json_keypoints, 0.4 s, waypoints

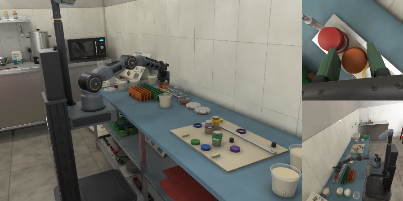R 742 284 890, 43 49 -76, 76 -65 1, 49. Base. Camera -281 -1589 1390, 41 86 -30, 90 -44 -4
{"arm": {"points": [690.7, 224.8, 981.2, 715.6, 306.1, 889.7, 768.1, 261.2, 890.2]}, "base": [0.0, 0.0, 0.000]}

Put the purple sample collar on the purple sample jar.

{"arm": {"points": [680.2, 203.9, 1011.1, 708.3, 283.6, 919.2, 758.6, 236.2, 919.4]}}
